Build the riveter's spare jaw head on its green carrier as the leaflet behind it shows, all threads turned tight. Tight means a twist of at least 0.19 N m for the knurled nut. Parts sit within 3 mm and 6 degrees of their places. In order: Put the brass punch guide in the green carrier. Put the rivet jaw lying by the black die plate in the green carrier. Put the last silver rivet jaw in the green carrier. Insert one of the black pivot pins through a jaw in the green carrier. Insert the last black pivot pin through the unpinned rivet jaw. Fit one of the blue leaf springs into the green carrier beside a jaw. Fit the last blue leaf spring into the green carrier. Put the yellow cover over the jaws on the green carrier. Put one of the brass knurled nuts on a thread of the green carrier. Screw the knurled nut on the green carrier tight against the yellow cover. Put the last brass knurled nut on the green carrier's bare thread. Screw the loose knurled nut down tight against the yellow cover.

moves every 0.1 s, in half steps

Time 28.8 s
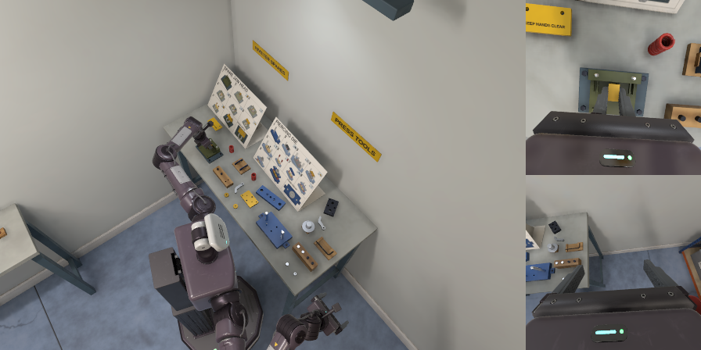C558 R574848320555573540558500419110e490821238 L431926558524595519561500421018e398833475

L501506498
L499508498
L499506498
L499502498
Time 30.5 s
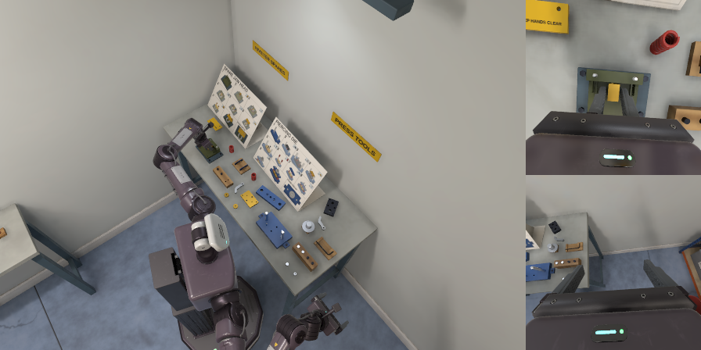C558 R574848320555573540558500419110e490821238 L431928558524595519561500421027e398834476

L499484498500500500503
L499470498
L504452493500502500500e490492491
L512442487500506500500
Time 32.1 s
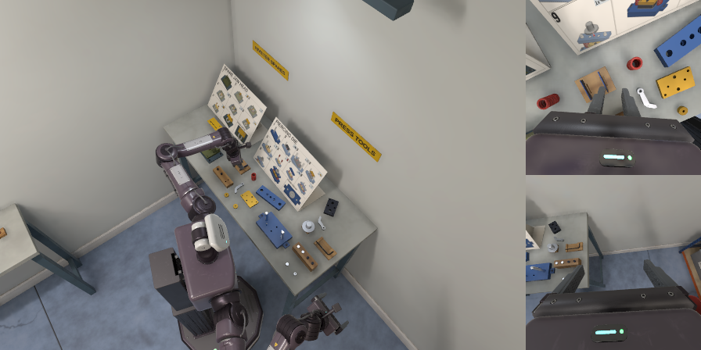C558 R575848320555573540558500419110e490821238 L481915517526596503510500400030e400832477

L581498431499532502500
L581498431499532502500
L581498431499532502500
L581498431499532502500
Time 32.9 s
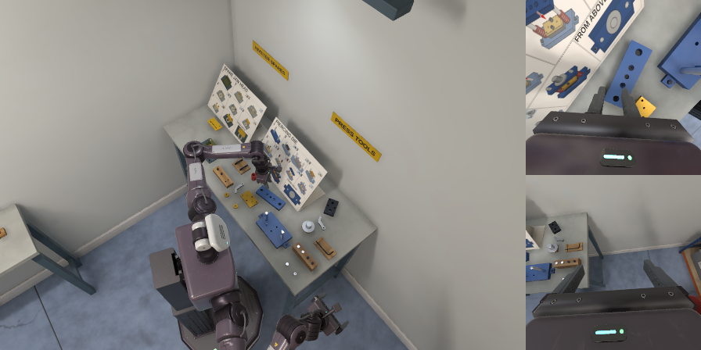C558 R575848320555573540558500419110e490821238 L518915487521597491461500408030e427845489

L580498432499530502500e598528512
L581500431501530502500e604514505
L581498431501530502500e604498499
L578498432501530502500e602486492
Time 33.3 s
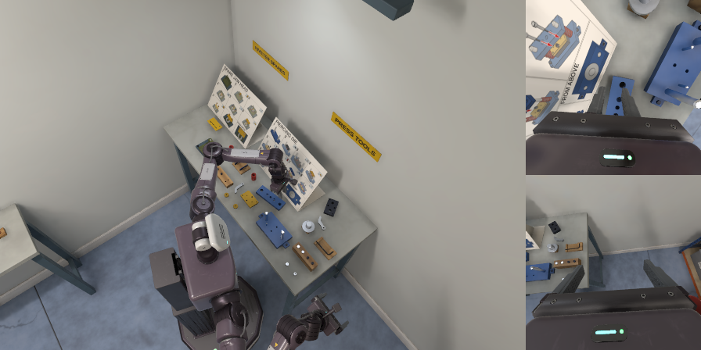C558 R575848320555573540558500419110e490822238 L536916472517598487441499419030e449848491

L580498432502530501500e604478484
L580498432502530501500e600468475
Re498494501 L578498434502528501500e600458467
L580498434502526501500e601458457
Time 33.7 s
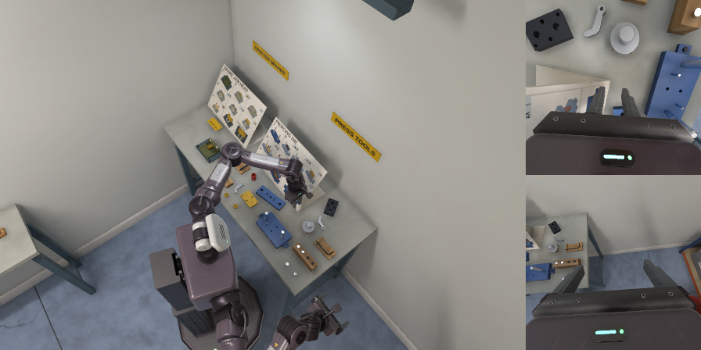C558 R575848320555573540558500419110e490821238 L554916458512598485425500434030e471841486

L581498437502526501500e599456446
L584500442502526501500e599456433
L587500453502524501500e598470421
L587500461501522498500
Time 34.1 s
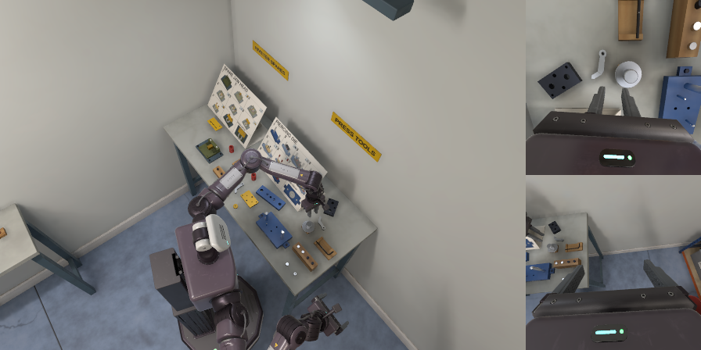C558 R575848319555573540558500419110e490821238 L571916447509598485415500448030e493832471

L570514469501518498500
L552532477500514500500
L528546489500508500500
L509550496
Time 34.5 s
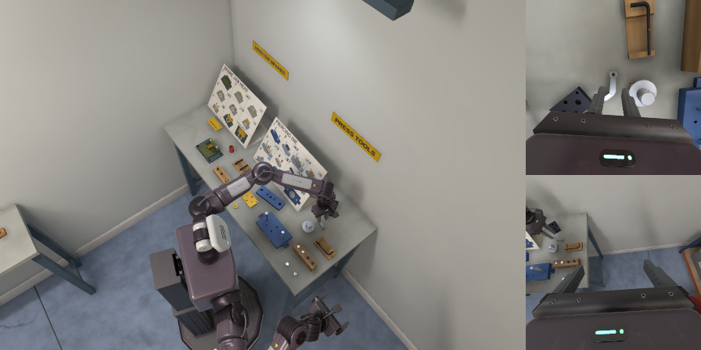C558 R575848319555573540558501419110e490821238 L584924442507599484409499458030e505836458

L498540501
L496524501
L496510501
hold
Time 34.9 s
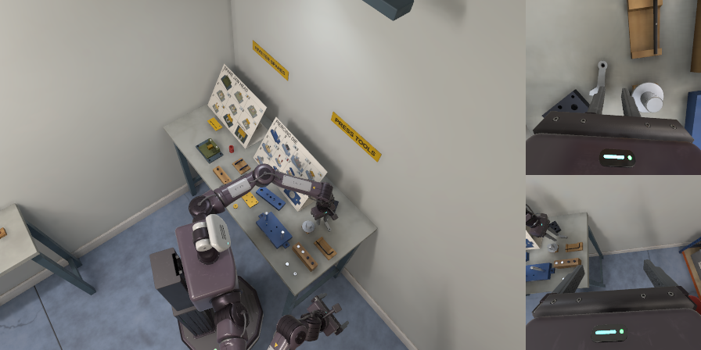C558 R575848319555573540558500419110e490821238 L584928442507598484410500457030e506839457

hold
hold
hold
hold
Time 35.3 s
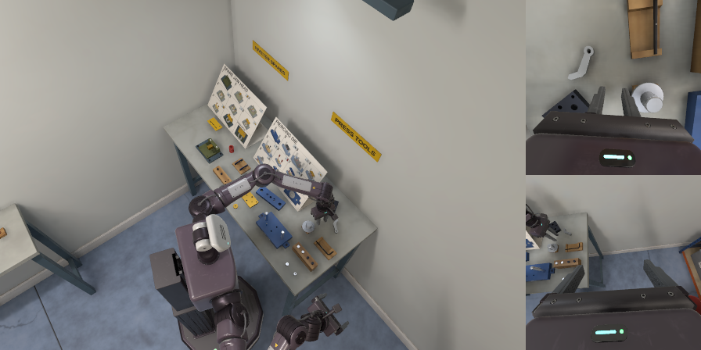C558 R575848319555573540558500419110e490821238 L584928442507598484410500457030e506839457

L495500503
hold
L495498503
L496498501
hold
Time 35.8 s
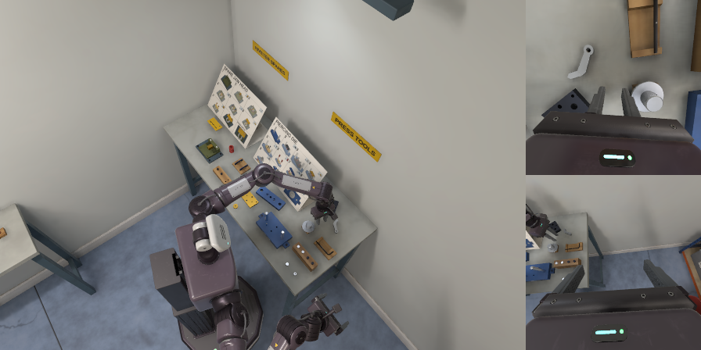C558 R575848319555573540558500419110e490821238 L583928442507598484410500457030e506839457

hold
L496488501
L496476501
L499458498501502498500
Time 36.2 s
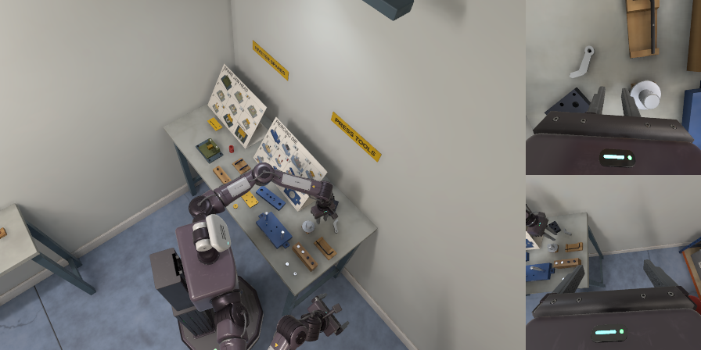C558 R575848319555573540558500419110e490821238 L583925442507598484409500457030e505838458

L501446490499504498500
L506450469494510498500
L514462448490516497500
L522478427486524496500
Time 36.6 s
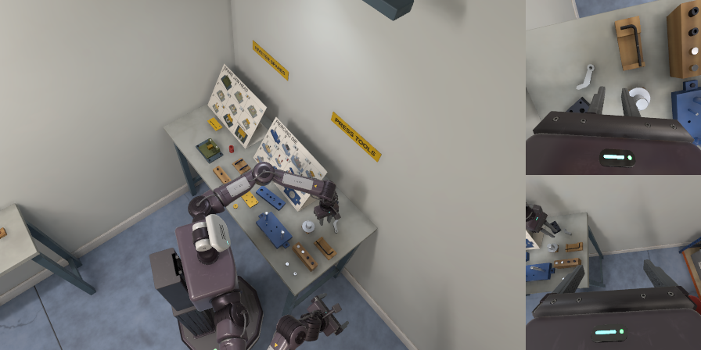C558 R575848319555573540558500419110e490821238 L586915433508597478406500466030e506833455

L524490417483528495500
L523498415483528495500
L520496418485526496500
L517496430486522496500
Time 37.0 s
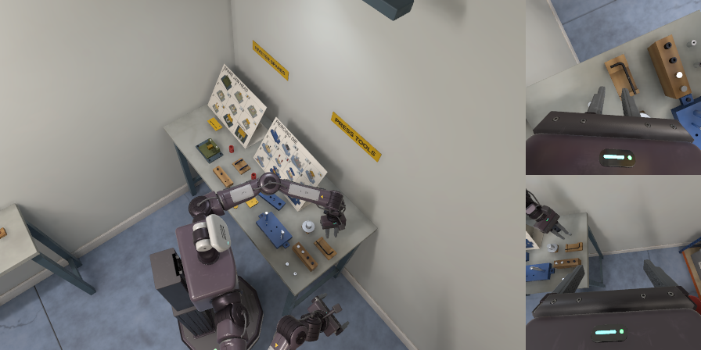C558 R575848319555573540558500419110e490821238 L592915415504594466401500487030e512835444

L513496443490516497500
L506498462494510498500
L502498478496506499500
L498498491
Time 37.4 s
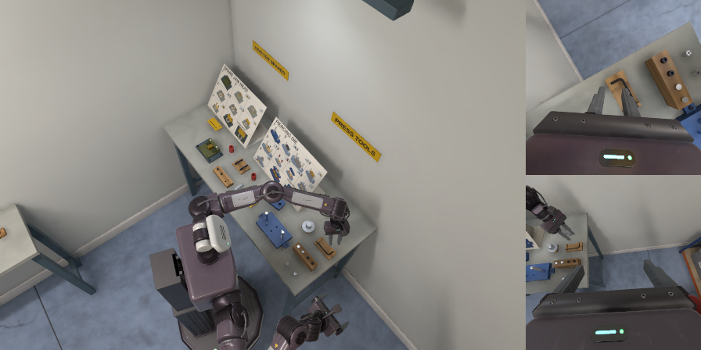C558 R575848319555573540558500419110e490821238 L594914407502592462400500494030e515836435

hold
hold
hold
hold
hold
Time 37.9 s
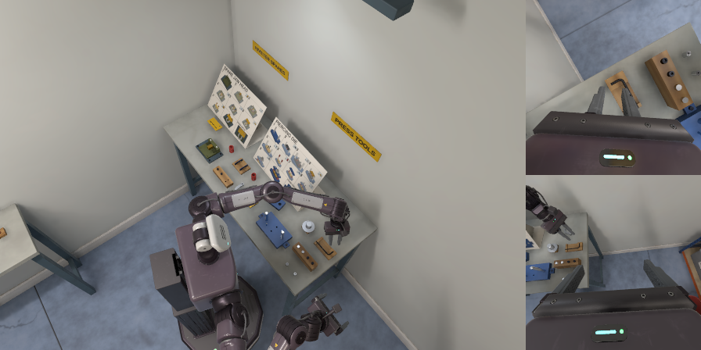C558 R575848319555573540558500419110e490821238 L594914407503592461400500494030e515836435

B502504500
B509513502
B519526503
B526537504
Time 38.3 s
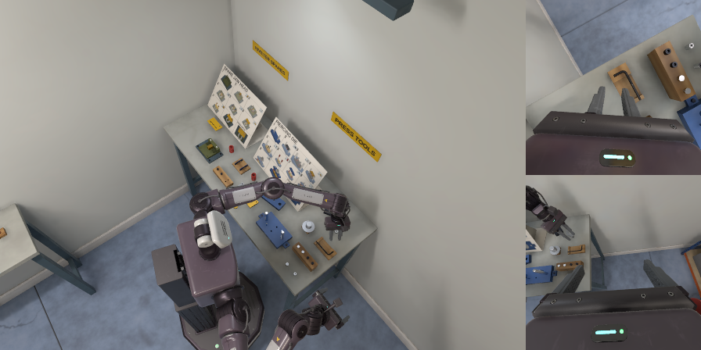C558 R576848324555573541559501419110e492821245 L595914413503593462400500493030e517836442

L501504513 B529542505
B528540506
B522532504
B513519502
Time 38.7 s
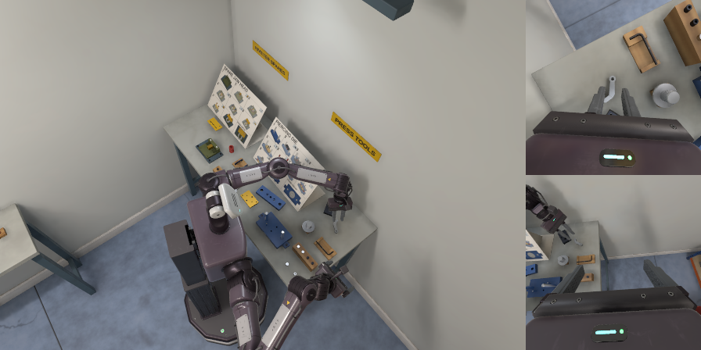C558 R584848352554574540560500420110e500821265 L602915440503592461400500491030e522836463

hold
hold
hold
hold
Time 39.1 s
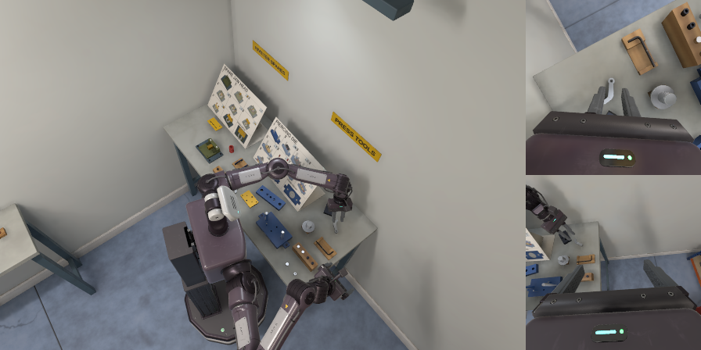C558 R583848348555573541560501420110e500822267 L601914437503592462400500492030e522836464

hold
hold
hold
hold
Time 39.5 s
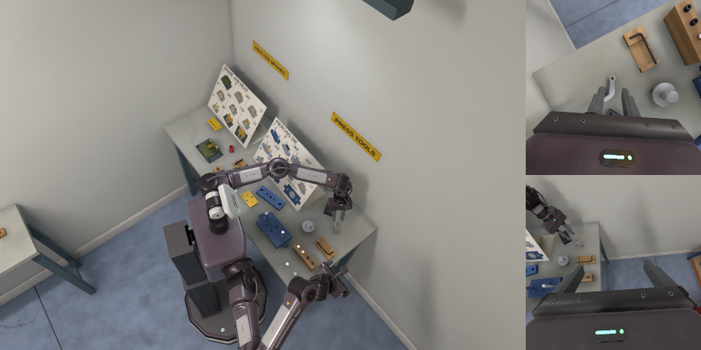C558 R584848350554573541560500420110e500821267 L601915439503592461400500491030e522836464

hold
hold
L495508503
L495518503
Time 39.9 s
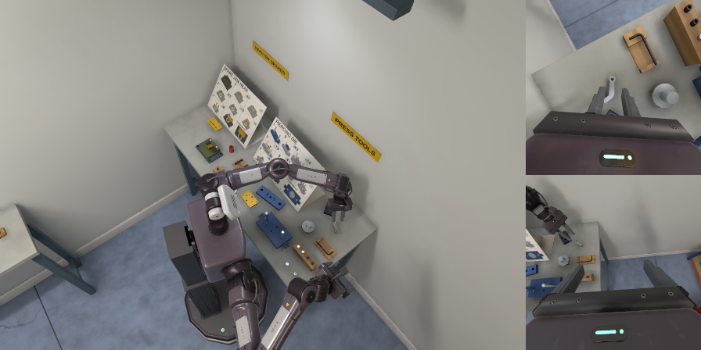C558 R583848350554573541560501420110e500821267 L601915438503592462400500492030e522837464

L496532501
L496542501
L496544501
L496538501
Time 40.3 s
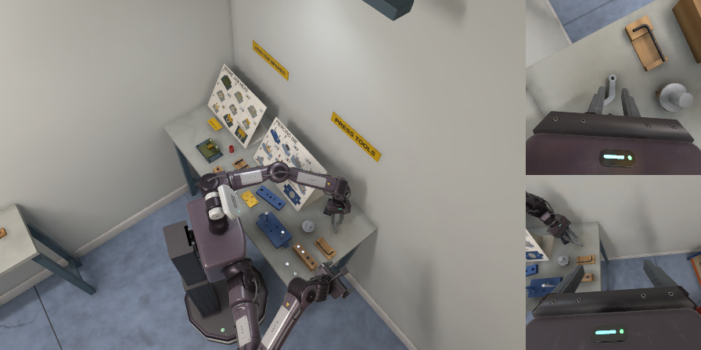C558 R583848350554573541560500420110e500821267 L601925438503592462400500492030e523841463

L496526501
L496516501
L496506501
hold
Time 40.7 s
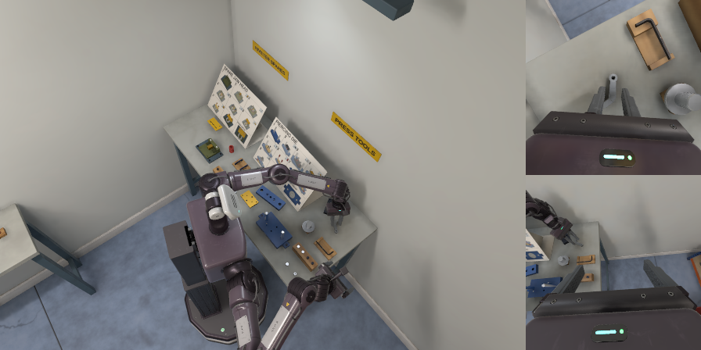C558 R583848350554573541560500420110e500821267 L601928438503592461400500492030e523844462

hold
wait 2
L493498502
hold
hold
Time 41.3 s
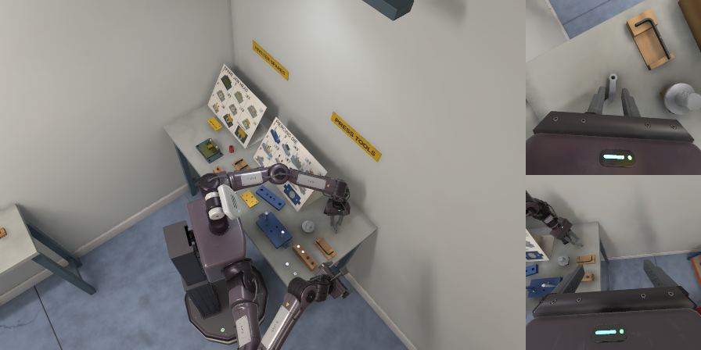C558 R583848350554573541560500420110e500821267 L601928438503592461400500492030e523844462

hold
L495506503
L495514503
L495520503498502499500
L496522501
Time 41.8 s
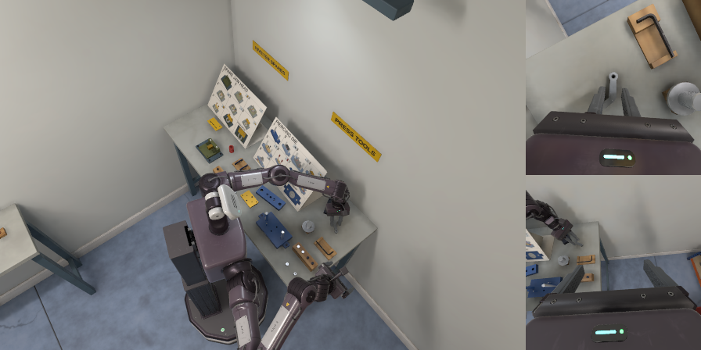C558 R583848350554573541560500420110e500821267 L601931439503592461400500492030e523846461

L494518500
L494512500
hold
hold
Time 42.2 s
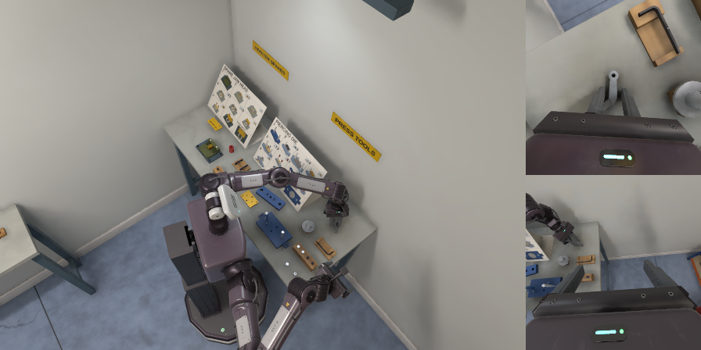C558 R583848350554573541560500420110e500821267 L601934439503592461400500492030e523848460

hold
L494498500500500500470
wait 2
L496498501
hold
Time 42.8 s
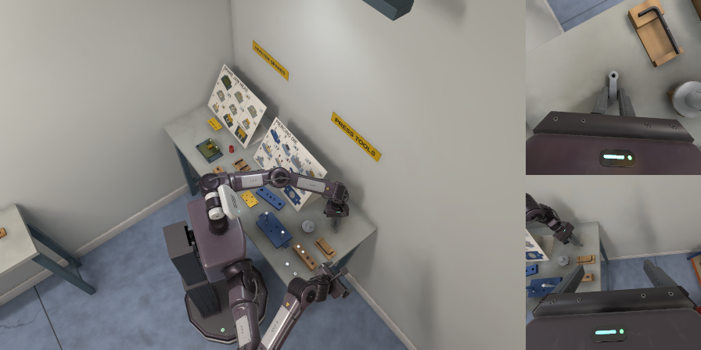C558 R583848350554573541560500420110e500821267 L601934439503592461400500493019e523848460

hold
hold
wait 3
L494486500
L494470500
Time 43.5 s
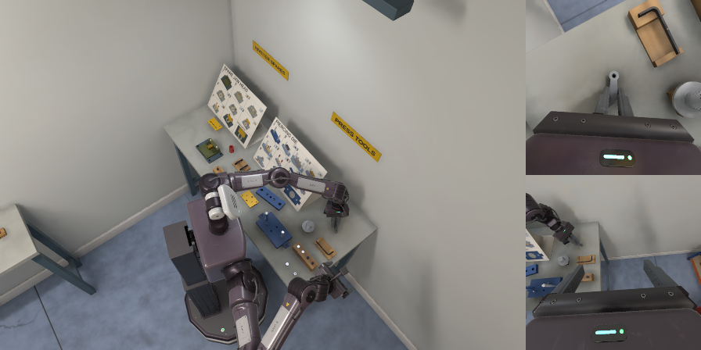C558 R584848350554573541560501420110e500821267 L601933439503592461400500492014e523847460

L494444500501498498500
L489426501500494500500
L475424499499486502500
L457436496499476502500e467480586
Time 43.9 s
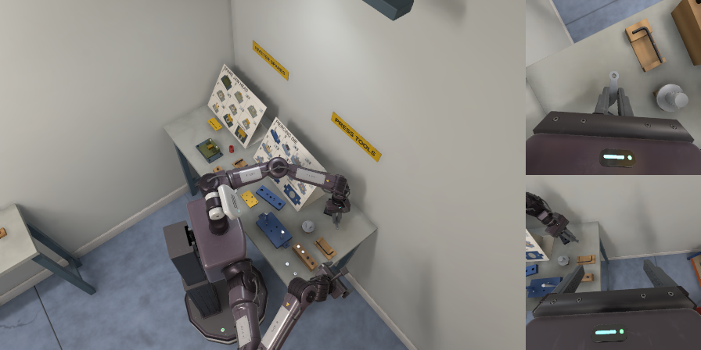C558 R583848350554573541560501420110e500821267 L601921439505592461401500489014e520838470

L437456494498470499500e447508612
L424474495498466499500
L416482496500462500500
L404484499500456500500
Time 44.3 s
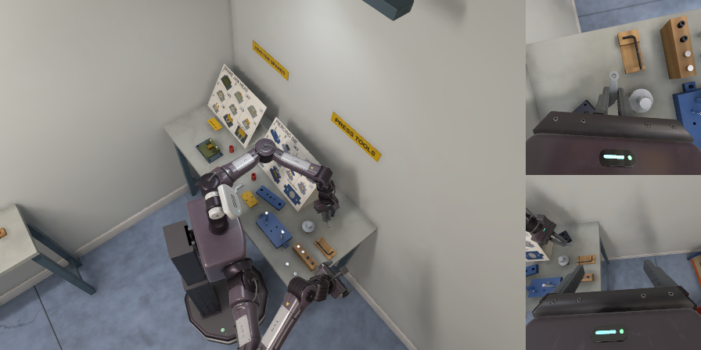C558 R583848350554573541560500420110e500821267 L587913438514592464406501465014e506841493

L404484516498450499500
L414482546498448501500
L423480571499448502500
L430478584499448502500
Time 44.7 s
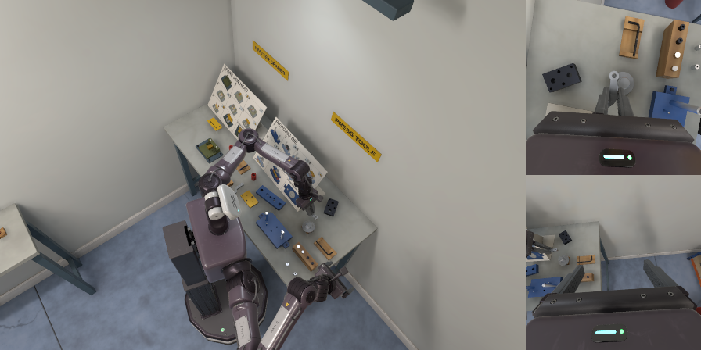C558 R583848350554573541560501420110e500821267 L568909445527592471426501432014e487843509

L434478585499450502500
L435480581500454500500
L438480570500460500500
L446484557500470500500
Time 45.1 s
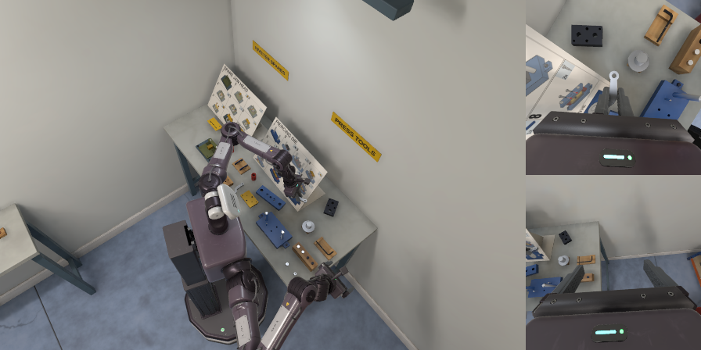C558 R583848350554573541560501420110e500821267 L554905463536592483456501410014e467843517

L461488541500480500500
L474494526499488502500
L486496513499494502500
hold
